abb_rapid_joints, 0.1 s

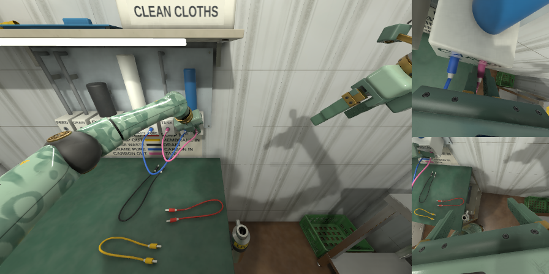R joints 107 70 -61 116 137 -117 69, 423 -306 487, 52 20 -83, 34 -94 -1, 110. L joints 91 12 -80 55 94 -72 70, 687 44 292, 51 -30 -81, 0 -94 34, 13. Torso joints 423. Base. Head 0 33. Camera 125 1 620, 84 0 -54, 0 -100 0
T_ROB_R: MoveAbsJ [107.2,69.7,-61.0,116.5,136.8,-117.0,69.3], vmax, fine, tool0;
T_ROB_R: g_MoveTo 110.0;
T_ROB_L: MoveAbsJ [90.7,12.0,-80.1,55.4,94.0,-71.8,69.6], vmax, fine, tool0;
T_ROB_L: g_MoveTo 13.3;
Set_torso [422.6];
Set_base [0.0,0.0,0.0];
Set_head [0.0,33.1];

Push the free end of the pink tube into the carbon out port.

T_ROB_R: MoveAbsJ [106.9,69.6,-61.0,116.1,136.6,-116.9,68.9], vmax, fine, tool0;
T_ROB_L: MoveAbsJ [90.4,11.0,-79.8,53.2,93.9,-71.1,68.2], vmax, fine, tool0;
T_ROB_L: g_MoveTo 0.0;
Set_base [-0.3,0.0,0.0];
